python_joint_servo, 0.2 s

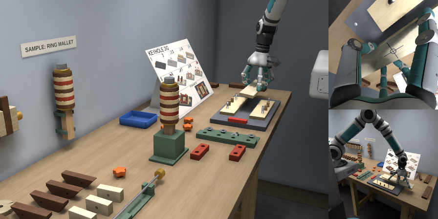R joints 51 40 106 12 34 -61, 414 -386 926, 10 6 -99, 99 0 10, 57, tips 0 -38 146, 102 -34 138, 20 30 145, -20 30 146, -104 -35 136. Torso joints 777. Base. Camera 129 1112 1309, 42 -85 -32, -90 -44 -1
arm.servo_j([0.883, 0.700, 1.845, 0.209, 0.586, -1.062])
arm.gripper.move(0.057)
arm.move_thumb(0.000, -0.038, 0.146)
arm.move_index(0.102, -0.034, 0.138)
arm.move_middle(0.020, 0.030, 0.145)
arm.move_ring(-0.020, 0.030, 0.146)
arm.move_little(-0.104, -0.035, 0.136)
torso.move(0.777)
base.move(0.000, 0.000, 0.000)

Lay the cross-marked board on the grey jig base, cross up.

arm.servo_j([0.895, 0.739, 1.825, 0.208, 0.564, -1.074])
arm.gripper.move(0.042)
arm.move_thumb(0.000, -0.007, 0.130)
arm.move_index(0.097, -0.031, 0.141)
arm.move_middle(0.016, 0.004, 0.134)
arm.move_ring(-0.017, 0.005, 0.136)
arm.move_little(-0.099, -0.032, 0.140)
